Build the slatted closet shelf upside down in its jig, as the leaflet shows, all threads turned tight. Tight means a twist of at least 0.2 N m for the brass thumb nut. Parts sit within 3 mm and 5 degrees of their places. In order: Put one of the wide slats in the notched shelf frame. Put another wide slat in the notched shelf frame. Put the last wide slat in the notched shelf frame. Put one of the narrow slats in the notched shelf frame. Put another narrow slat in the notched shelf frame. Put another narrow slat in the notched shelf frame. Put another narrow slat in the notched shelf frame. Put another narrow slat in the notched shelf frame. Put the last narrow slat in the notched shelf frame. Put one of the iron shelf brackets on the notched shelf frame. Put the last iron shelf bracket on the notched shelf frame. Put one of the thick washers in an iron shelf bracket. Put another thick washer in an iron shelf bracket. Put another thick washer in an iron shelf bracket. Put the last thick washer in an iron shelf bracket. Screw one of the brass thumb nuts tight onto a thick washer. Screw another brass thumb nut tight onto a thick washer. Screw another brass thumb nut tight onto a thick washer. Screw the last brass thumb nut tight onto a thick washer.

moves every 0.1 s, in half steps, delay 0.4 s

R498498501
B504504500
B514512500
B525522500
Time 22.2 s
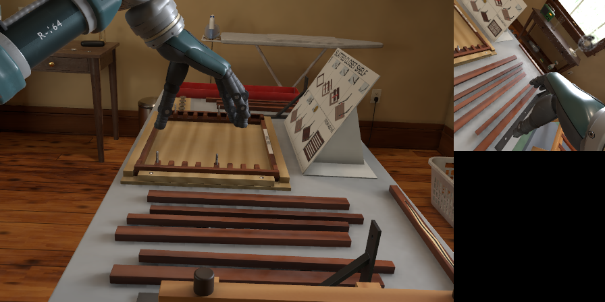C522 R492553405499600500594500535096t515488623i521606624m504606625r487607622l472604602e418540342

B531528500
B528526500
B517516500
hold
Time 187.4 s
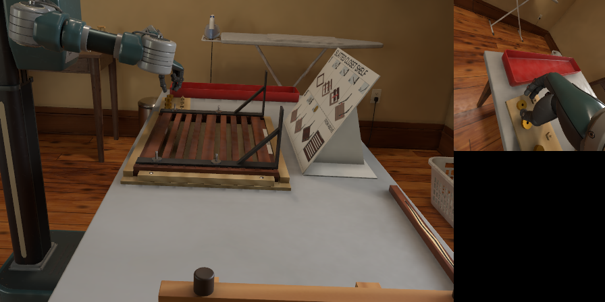C522 R450605655499600500571501571030t515524624i524569626m506569625r490541566l479539559e453556556

R498508500t500499500i500494500m500494500
Rt500507498i499496499m500497499
R498502500498500500500t501517495i498494497m499495497r500500497l500500498
Rt502524492i498493497m499493496l501500497
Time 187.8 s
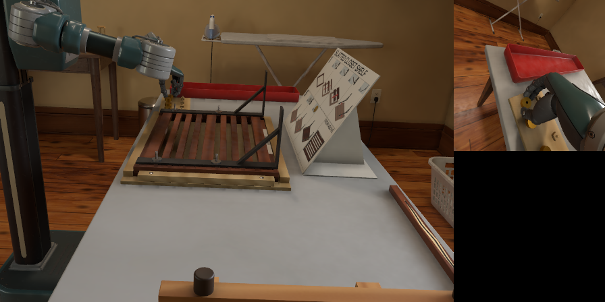C522 R450611655499600500571501571022t515528624i524564626m506565626r490541566l479539559e452560555

Ri499492497m499492496r500500497
Ri499490497m500490496r500500497l501501497
R498492502
R498476502r500500497l500500498
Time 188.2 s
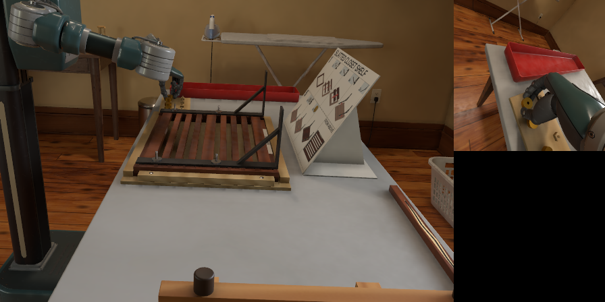C522 R450612655499600499571501571018t515530624i524561625m506563625r490541564l479539558e452560555

R505452491500496500500r500501497l500500498
R520430474500490500500e512454461
R539424446500482500500
R559434420500472500500i497489496r500501498l500501498
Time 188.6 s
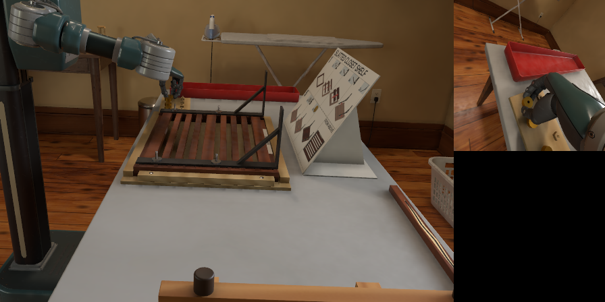C522 R450611655499600499571501571017t515531624i525561625m506563625r490541561l479540555e452559556

R573452401500464500500
R580468392500462500500
R580480390500460500500r499501499l500501499
R582488390500460500500
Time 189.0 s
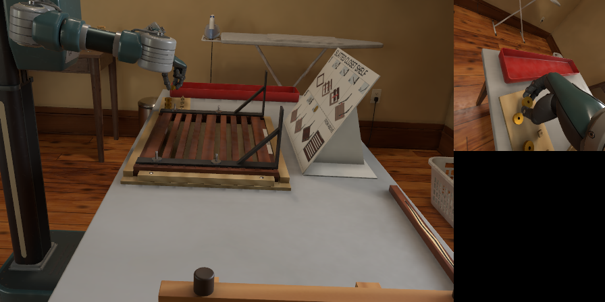C522 R454600650499600499566501575017t515531624i525561625m506563625r490541558l479540553e454552549

R582494392500460500500
R582500392500460500500
R580504394500460500500
R578506396500460500500
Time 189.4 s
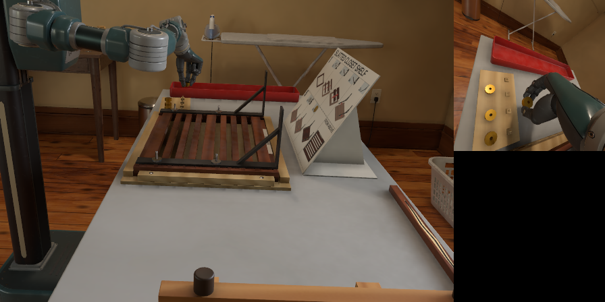C522 R472592626499600499542501591017t515531624i524562625m506563625r490543556l478541551e450548520

R564510411500466500500e493510489
R546514435500474498500
R527512463498484498500
R511506485
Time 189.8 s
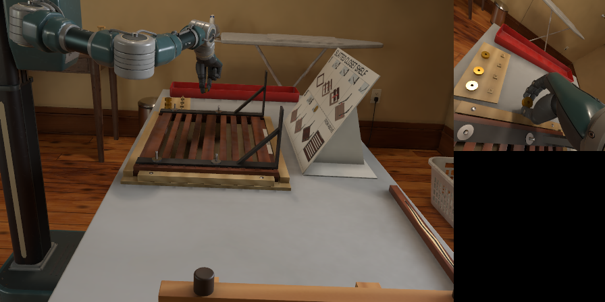C522 R487592607499600500519500598017t515531624i524562625m506563625r490543556l478541551e446550511

hold
hold
hold
hold
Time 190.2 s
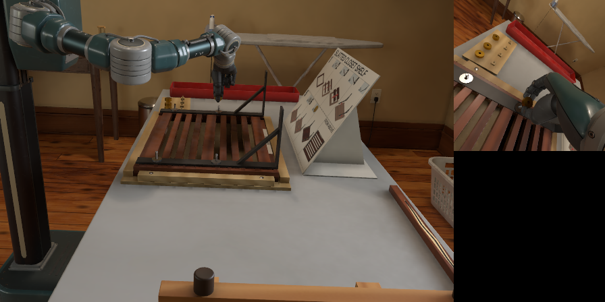C522 R498595592499600500501500600017t515531624i524562625m506563625r490543556l478541551e445552509

hold
R498498504
hold
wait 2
R496510502502498498500
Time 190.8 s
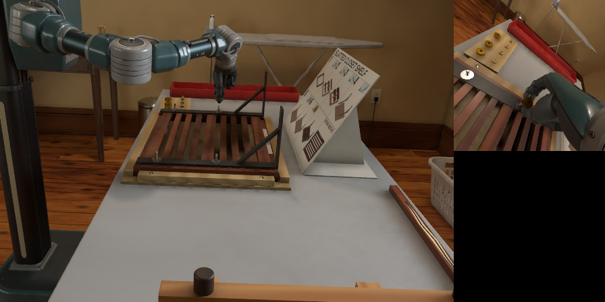C522 R498595592499600500500500600017t515531624i524562625m506563625r490543556l478541551e445552510

R496520504506498497500
R496522504
R498516502
R498518502
R496524502500502500500
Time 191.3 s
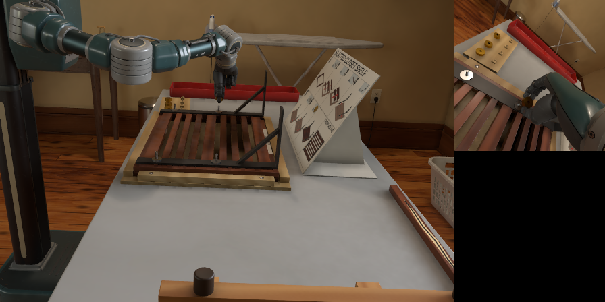C522 R498596592500600500499500600017t515531624i524562625m506563625r490543556l478541551e444553510

R498518502500512500500
R498508502500524500500
R498500502500538500500
R498500502500546500500e487484473
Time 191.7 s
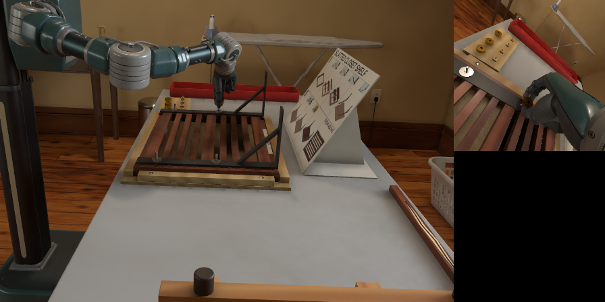C522 R498600593500600502499498600017t515531624i524561625m506563625r490543556l478541551e444555509

R498502502500540500500
R498500502500528498500
R498502502500514500500
R498500502500506500500
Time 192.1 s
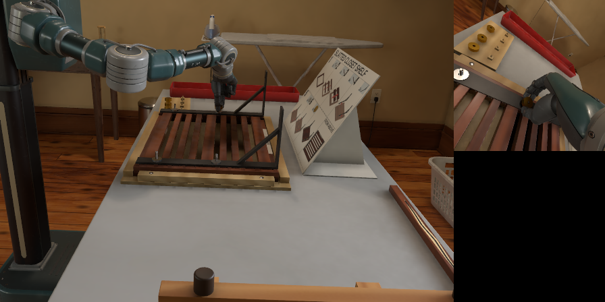C522 R498602593500600502518498598017t515530624i524561625m506563625r490543556l478541551e442555505

hold
hold
R498500504498488500500t501515496i499492498m500492497
R501500508496478502500t500505499i500497499m500497499
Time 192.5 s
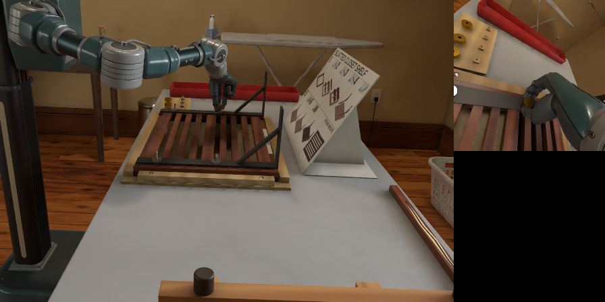C522 R498602593501600502535498594017t515530624i524561625m506563625r490543556l478541551e441553504

R501500510496482502500t500499500i500501500m500501500
R499500512m500502500
R488500519t499501499i500503500m500503500
R481500528t499501499i500503500m500503500
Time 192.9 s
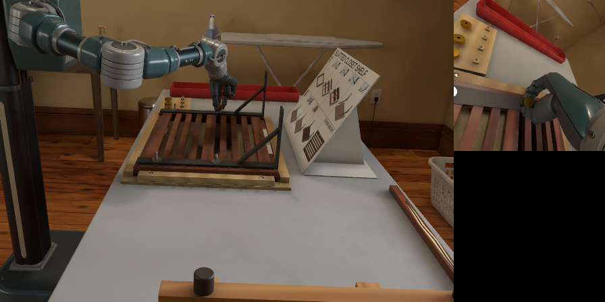C522 R498602593501600501531498595017t515530624i524561625m506563625r490543556l478541551e442554505

R484500538t501502499i500503500m500503500
R496498545
R516498541t501508499
R535498527t499509498i500501500
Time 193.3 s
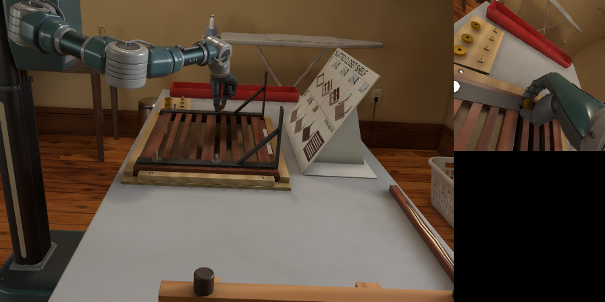C522 R497602595500600500526500597026t513523625i524563625m506565625r490543556l478541551e443554507

R542498498t496508498
R536500472
R512500461t495500500
R490500461t496496501e485498469
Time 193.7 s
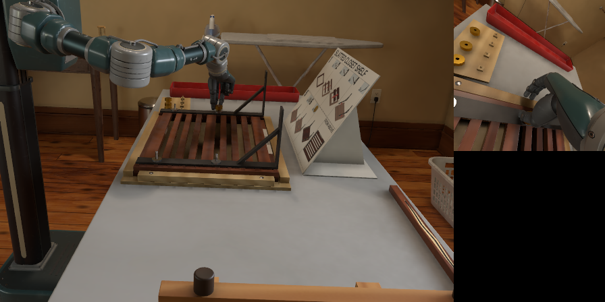C522 R497602602499600500526500597028t519524624i524565625m506567625r490543556l478541551e446554513

R473500470t498492502e483496465
R462502484t501490503e485498471
R460502506t504491503
R464500524t507495502
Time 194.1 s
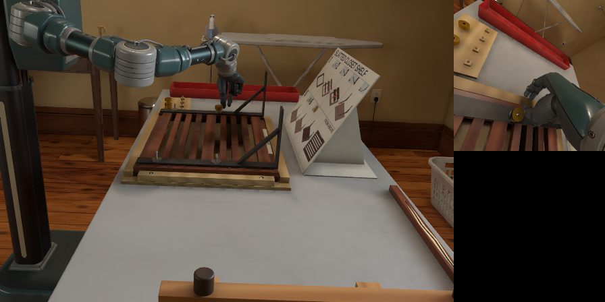C522 R503602598500600500526500597017t513535621i524566625m506567625r490543556l478541551e445554511

R480500538t507499501
R498500542t505503500
R520500538t502504499
R535498525t499506498
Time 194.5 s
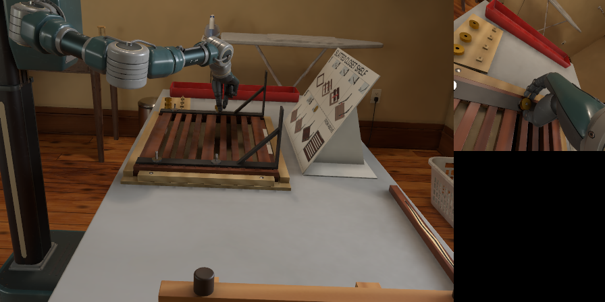C522 R497602595500600500526500597030t511522624i524566625m506567625r490543556l478541551e443554507

R538498496t497505499
R534498473t494504499
R514500456t493500500
R494502456t493495501
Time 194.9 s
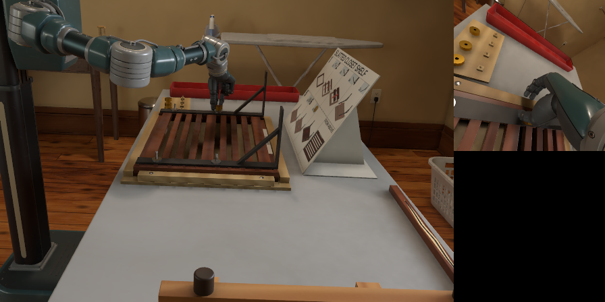C522 R498603602499600500526500597030t520522625i524566625m506567625r490543556l478541551e446554513

R475504466t495491502
R462504482t499488502e485494469
R460502502t503489502e490496481
R464500522t506493501e498500496
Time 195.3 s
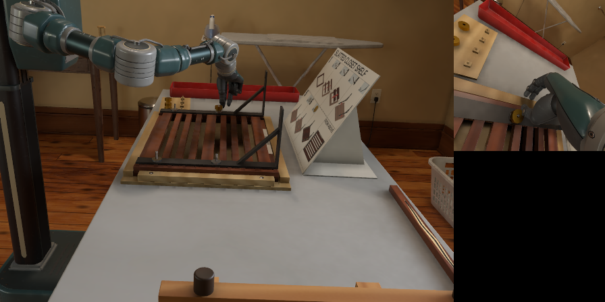C522 R503602599500600500526500597017t516534622i524566625m506567625r490543556l478541551e446554513

R480500538t506498501e508504515
R496500543t505502500e515500527
R520500536t503505500
R534500523t501508499
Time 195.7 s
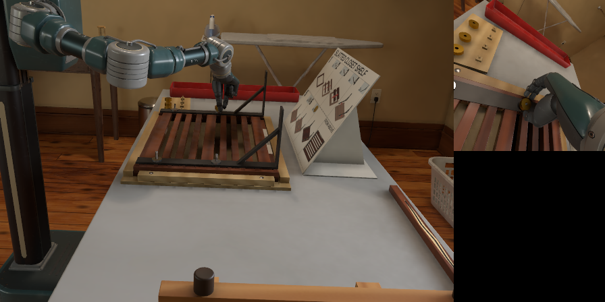C522 R497603595500600500526500597030t510522624i524566625m506567625r490543556l478541551e443554507

R540498498t498509499
R536500472t493507499
R518500456t491502500
R496502454t491497500
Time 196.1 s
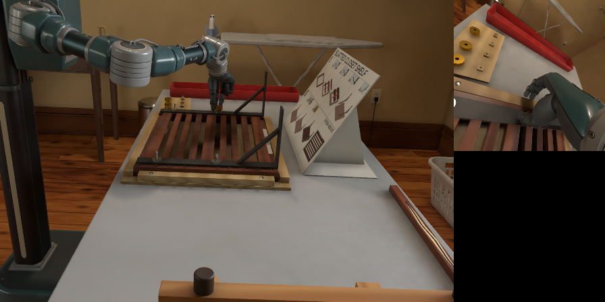C522 R497603602499600500526500597033t520519625i524566625m506567625r490543556l478541551e446554513

R474504464t494492501
R462504480t499489502
R460502502t503489502
R464500522t507493502
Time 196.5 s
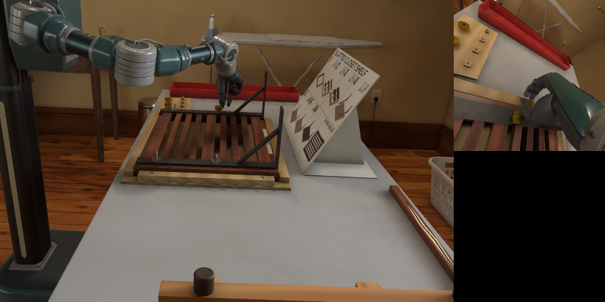C522 R503602600500600500526500597017t517535622i524566625m506567625r490543556l478541551e446554513

R479500536t508498501
R496500543t508503500e517496528
R518500536t506507500e519496534
R535500525t502510499e517498534
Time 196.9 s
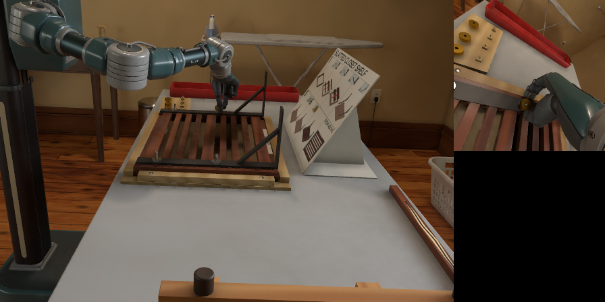C522 R497603595500600500526500597030t508522623i524566625m506567625r490543556l478541551e443555507

R540500498t498511499
R536500472t494508499
R516502456t493503499
R494502454t493498500
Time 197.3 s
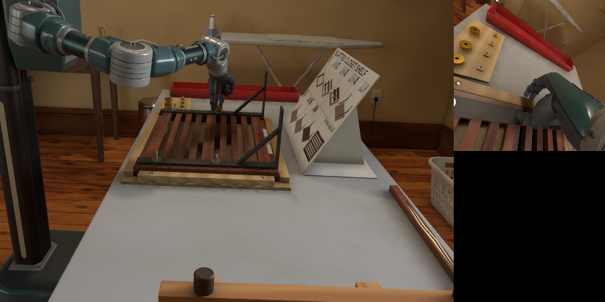C522 R497603602499600500526500597033t521519625i524566625m506567625r490543556l478541551e446554513

R474502464t495493501
R462502480t498488503
R458504502t503486503
R460502520t508489503
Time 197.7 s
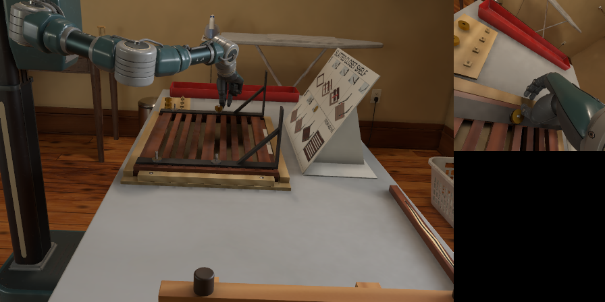C522 R503603600500600500526500597016t518535622i524566625m506567625r490543556l478541551e446554513

R474502539t510496501
R493500547t509502500
R520500544t505506499e522496540
R541500528t502506499
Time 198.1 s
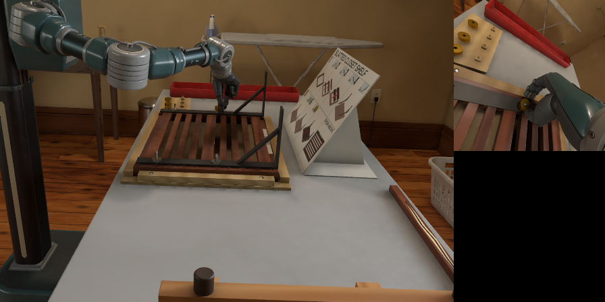C522 R498603595500600500526500597029t507523623i524566625m506567625r490543556l478541551e443555507

R544500496t499504500i500501500r500500501l500500501
R535500466t496503500
R510500453t495501501
R488502455t496497501
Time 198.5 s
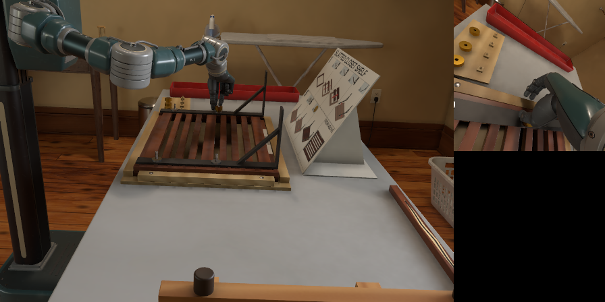C522 R497603602500600500526500597030t518522624i524566625m506567625r490543556l478541551e445554512

R469502467t498494501
R460502484t501492502
R458500506t504493501
R462500524
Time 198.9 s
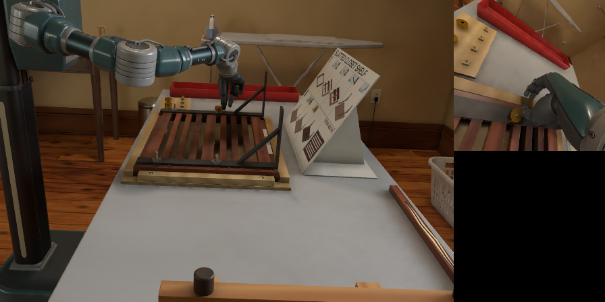C522 R504603598500600500526500597020t514532623i524567625m506567625r490543557l478541552e445555511

R476500539t506500500
R493502547t506504500e517494528
R516500545t504507500
R537498533t501510499
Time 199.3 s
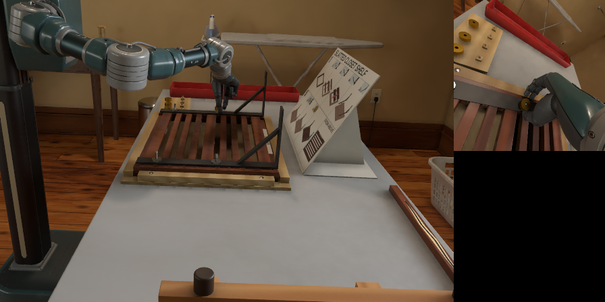C522 R498603595500600500526500597031t511521624i524567625m506567625r490543557l478541552e443555507

R544500498t498507499
R535500468t496504499r500499501l501499501
R510498455t497500500r500498503l500500501
R486500457l500500502
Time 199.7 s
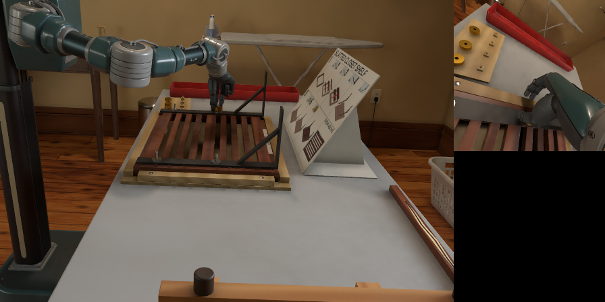C522 R498603603499600500526500597030t520523625i524567625m506567625r490543557l478541552e446554514

R467500471t499495501l500500502
R462502482t501493502
R467502489t504491502
R477500490t508493502l501499500
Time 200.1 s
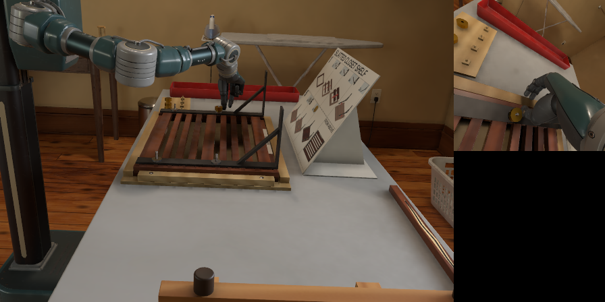C522 R504603598500600500526500597021t514531623i524567625m506567625r490541559l478541553e445554511

R491498495t505497500
Rt501501500i500501500r500500502l500500501
Rt500503499l500500502
R498498502t499503500r500500502
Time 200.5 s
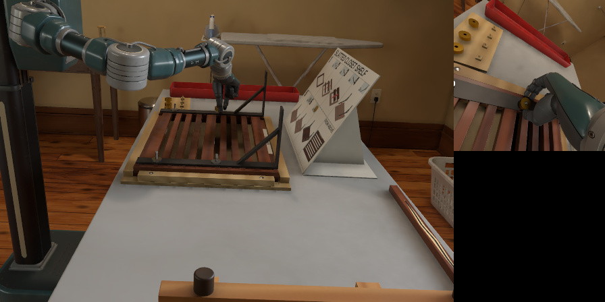C522 R498603593500600500526500597028t513524625i524567625m506567625r490541560l478541554e442555506

Rr500500502l500500502
Rr500500502
Rr500500502l501500502
R498500504r500500502
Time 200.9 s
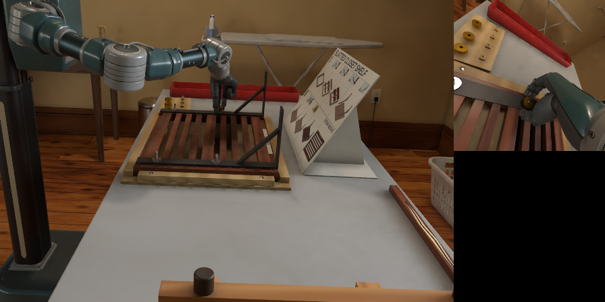C522 R498603592500600500526500597028t516525624i524568625m506567625r490541562l478540556e442555506

R501500508r500500502
R501500510l500499501
R499500510
R488498517
R479498528
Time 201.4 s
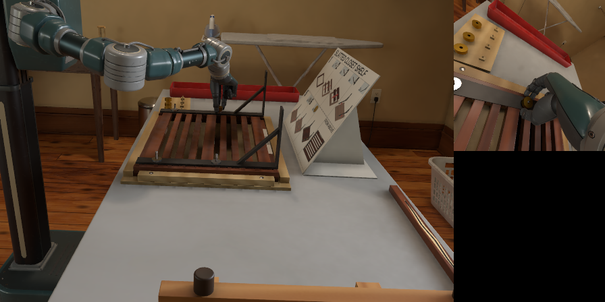C522 R498603593500600500526500597027t515526625i524568625m506567625r490541565l479540558e442555506

R482498540t500503499
R495500547t501506499e517494528
R518500544t500508498
R539498532t498508498
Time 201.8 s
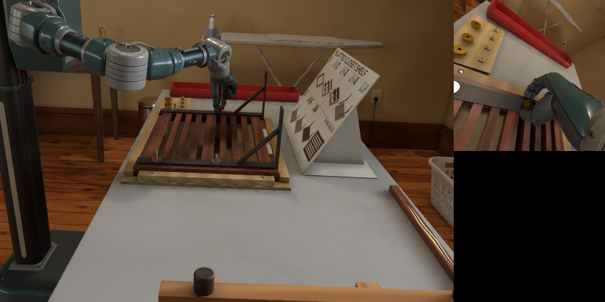C522 R496603595500600500526500597031t514521625i524568625m506567625r490540566l478539559e443555507

R544500498t497505499
R533498469t499500500
R510498455t500498501
R486500459t500495501
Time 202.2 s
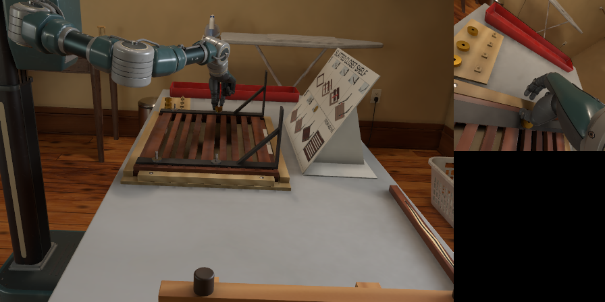C522 R499603603500600500526500597025t516528624i524568625m506567625r490540566l478539559e446554514

R469500473
R462502482t503491502
R467500489t505494502
R479498492t506497501
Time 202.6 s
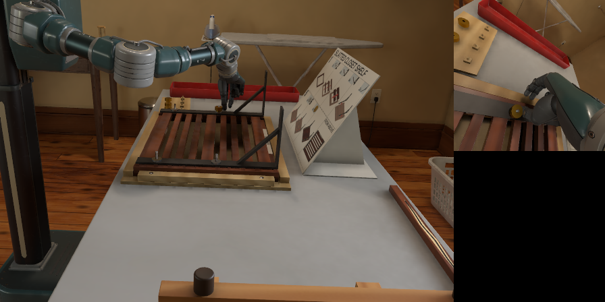C522 R503603597500600500526500597020t512533623i524568625m506567625r490540566l478539559e445555511

R493498495t503500500
Rt500502499
Rt498503499
hold
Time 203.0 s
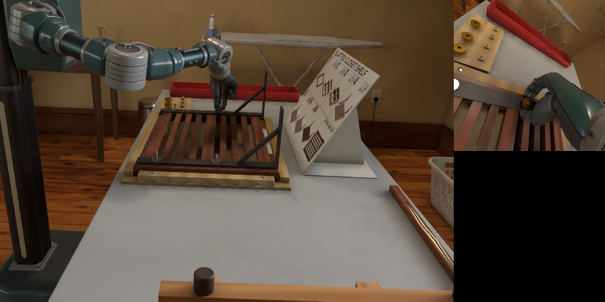C522 R498603593500600500526500597030t515523625i524568625m506567625r490540566l478539559e442555506

Rt499501500
Rt500504500i500495500m500495500
R500500502
R500500502500502500500t500504500i500495500m500495500
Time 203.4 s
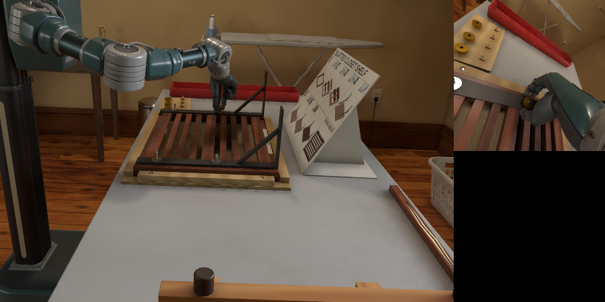C522 R498603592500600500526500597028t515525624i524568625m506567625r490540566l478539559e442555506

R498500502500508500500t500504500i500495500m500501500
R498500500500528500500t500504499i499498499m500498499
R498500500498558500500t501515496i499494498m500492497r500500498l501500498
R498500500498580500500t502519494i498491497m500489496r500500497
R498498502500590500500r500500497l501501497
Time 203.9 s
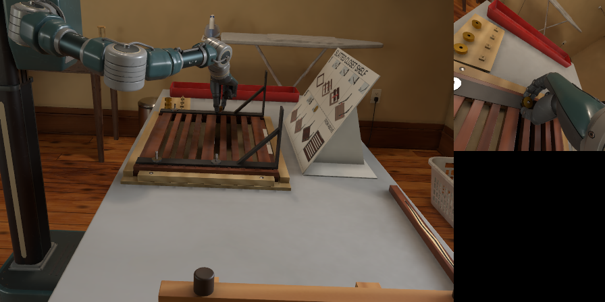C522 R498603593500600500527500596020t515528624i524563625m506564626r490540566l478539559e442555506

R498500500500592500500t505518494i498490497m499487495r500500497
R498500502500594500500t506519493i498489496m499486494r500500497l501501498
R498500500500598498500t507521493m499485494r500500497l500500498
R498498502500600498500t508523491i497488495m499484493r500500497l500500498
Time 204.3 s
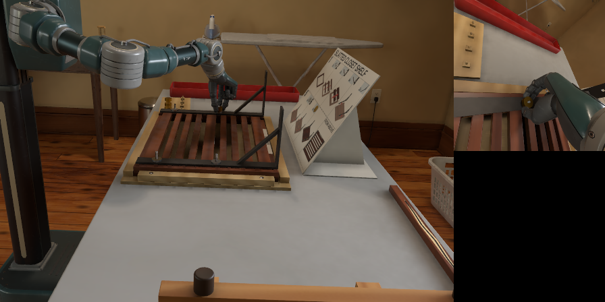C522 R498603593499600500563501578017t513531624i524562625m507564625r490540564l479539557e440552503

R498498500498600500500t509525490i497487495l500500498
R498498500498600500500r500501497l500501498e534512579
R498498500498602500500l500501498
R498498500498602500500t512525491m499484493e527512588
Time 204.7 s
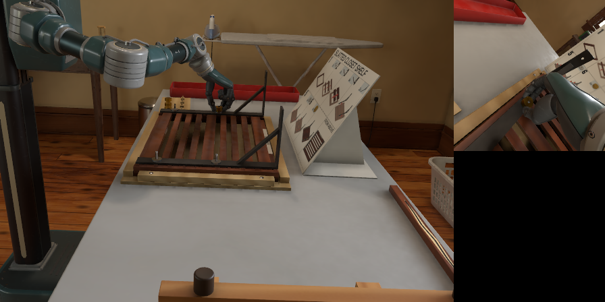C522 R498603593500600500597500524016t512532623i525561625m506564625r490540560l479540554e444555510

R498498500500596500500e526486584
R496498500498580500500t514525490r500501499l500501499e523466568
R496498498498558500500t511518494i497492497m500488495e517462549
R496498498498532500500t503505499i499498499m500496499l500499500
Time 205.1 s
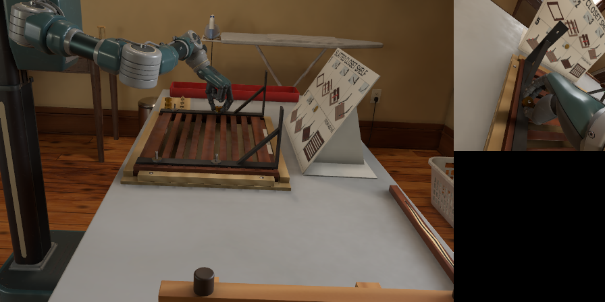C522 R498603593499600500591501458015t509533623i526560624m506564625r490541557l478541552e450558526

Rt501499500i500501500m500501500r500499501l500499501
R496498502500504502500t501499500
Rt501499500i500501500m500503500
R498500502t501498500i500501500m500503500
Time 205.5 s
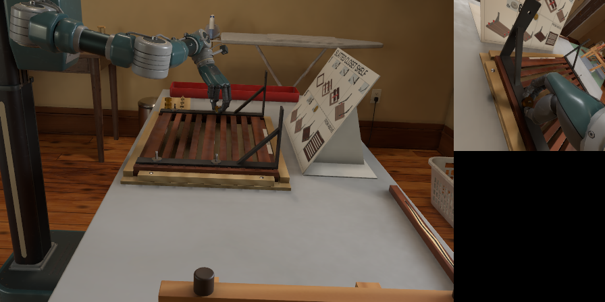C522 R498603593500600500560500420015t508532623i526561625m506563625r490542556l478542551e453552536

Rt500496500i500503500m500504500
Rm500502500
Rt500498500
Rt503499501i499501500m500499500r500500503l501499502
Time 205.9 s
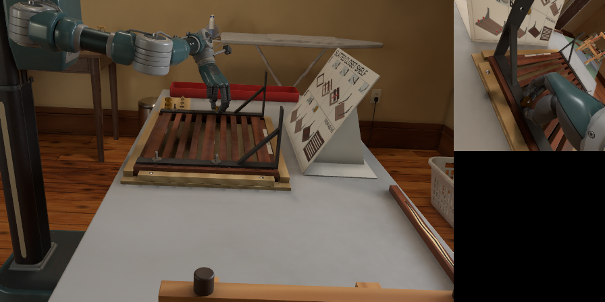C522 R498603593499600500557500418020t509530623i526563625m506566626r490541557l478541552e453552536

R498498502500496500500t504499501i498501500r500499504l501498503
R498498502500482500500t505499501r500498504l501499505e501478486
R498498502500462498500i499501500r500500505e499464468
R498498500500432500500t502500500l500500503
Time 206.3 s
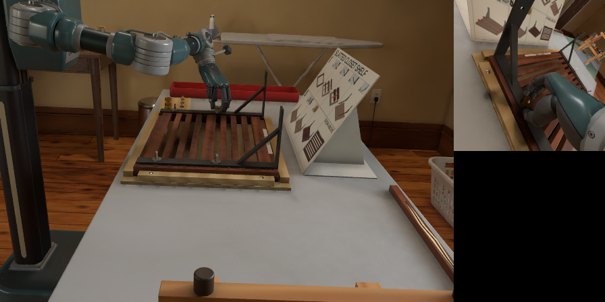C522 R498603593499600500557500418026t509526624i526566625m506568626r490541558l478541552e453552536

R498500500500408500500r500501503
R498498500500396500500l500500502
R498498500502392500500r500500501
R498498500502392500500
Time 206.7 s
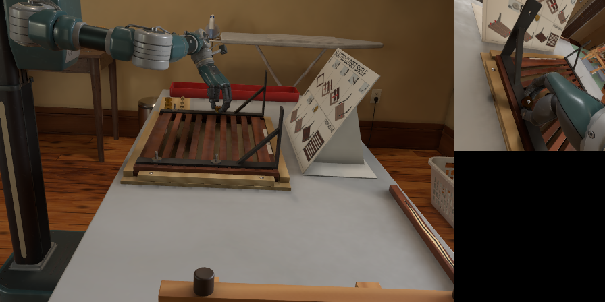C522 R498603593499600499576500435027t514525624i524567625m506568626r490540564l479539557e453547530

R498498500502392500500e462494421
R498500502500396500500
R500498502502400500500
R500498502502408500500
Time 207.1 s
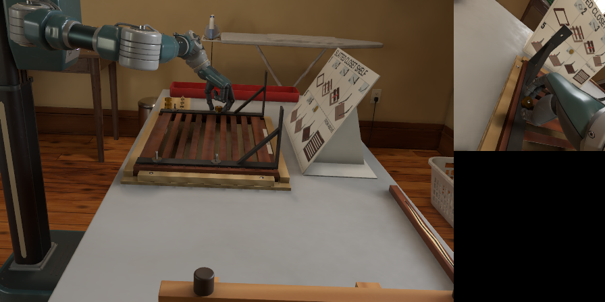C522 R498603592499600500600501502027t514526624i524567625m506568626r490540566l478539559e447546513

R502496500502414500500
R500496502502428500500
R500498502502456498500e502504504
hold
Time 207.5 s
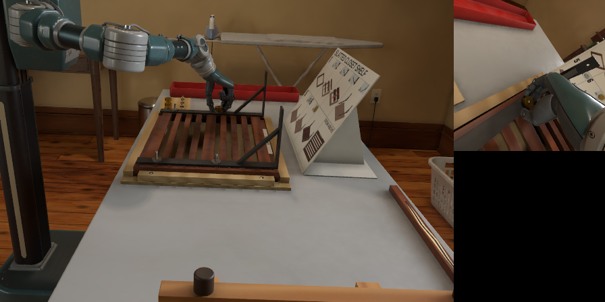C522 R497603593499600499580502560027t514526624i524567625m506568626r490540566l478539559e443544505

hold
hold
hold
Rt501501500m500498500
